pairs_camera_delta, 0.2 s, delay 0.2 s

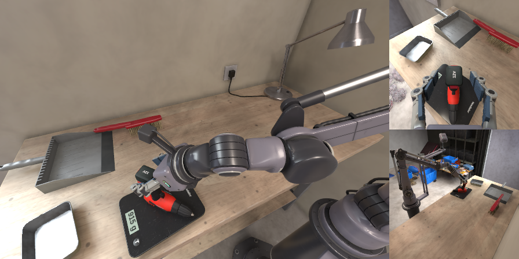R -112 107 377, -67 31 68, 41 -61 68, 72. Camera 494, 0 -75 -66

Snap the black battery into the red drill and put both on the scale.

position x=+23 y=-32 z=-40 rotation rx=-1.7 ry=+2.8 rz=-3.1
